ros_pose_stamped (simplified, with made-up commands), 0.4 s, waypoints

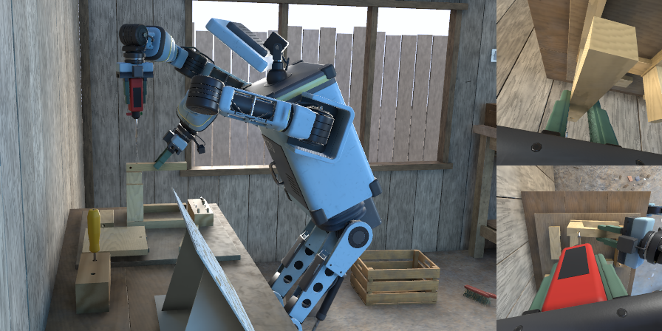R 565 -70 1193, -1 0 -100, -97 -23 1, 42. L 495 -64 980, 66 -3 -75, 5 100 -1, 23. Base. Camera 644 1941 1405, -22 -95 -21, -98 22 2
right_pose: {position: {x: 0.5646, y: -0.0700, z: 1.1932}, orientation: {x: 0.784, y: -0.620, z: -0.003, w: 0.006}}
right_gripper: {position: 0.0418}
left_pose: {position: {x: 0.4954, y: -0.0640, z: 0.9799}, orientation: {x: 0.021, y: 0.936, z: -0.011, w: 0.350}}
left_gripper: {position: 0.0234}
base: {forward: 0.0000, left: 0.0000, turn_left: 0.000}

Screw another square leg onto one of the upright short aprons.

right_pose: {position: {x: 0.5643, y: -0.0695, z: 1.1943}, orientation: {x: 0.784, y: -0.620, z: -0.003, w: 0.006}}
right_gripper: {position: 0.0303}
left_pose: {position: {x: 0.4955, y: -0.0632, z: 0.9744}, orientation: {x: 0.022, y: 0.940, z: -0.015, w: 0.339}}
left_gripper: {position: 0.0123}
base: {forward: 0.0000, left: 0.0001, turn_left: 0.000}
